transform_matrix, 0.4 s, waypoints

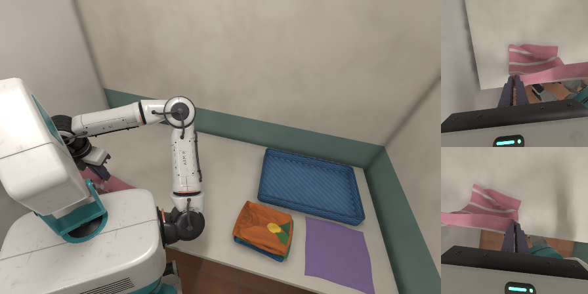R 315 -4 252, 18 -12 -98, -55 -84 0, 4. L 444 192 252, 17 -12 -98, -55 -84 1, 7. Base. Camera -267 -194 887, 67 -28 -69, -32 -94 7
right matrix: 0.818 -0.546 0.181 0.315 -0.534 -0.838 -0.115 -0.004 0.214 -0.002 -0.977 0.252; gripper: 0.004
left matrix: 0.818 -0.549 0.173 0.444 -0.536 -0.836 -0.121 0.192 0.211 0.006 -0.978 0.252; gripper: 0.007
base: 0.000 0.000 0.000

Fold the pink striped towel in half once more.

right matrix: 0.819 -0.546 0.176 0.315 -0.534 -0.838 -0.116 -0.003 0.211 0.001 -0.977 0.252; gripper: 0.000
left matrix: 0.818 -0.550 0.169 0.445 -0.538 -0.835 -0.113 0.192 0.204 0.002 -0.979 0.252; gripper: 0.008
